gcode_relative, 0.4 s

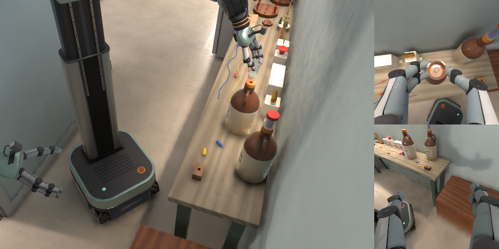R 503 -341 278, 33 81 -49, 93 -36 4, 126, tips 0 -75 146, 12 74 147, -12 74 147. L 491 434 351, 49 23 -84, 43 -90 0, 28, tips 0 24 145, 12 -21 147, -12 -21 146. Base. Camera 1096 -391 1028, -52 45 -73, 59 81 8

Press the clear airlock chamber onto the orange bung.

T2 G91 G1 X-0.2 Y-0.4 Z-16.2 A0.0 B0.0 C0.0 S13.3
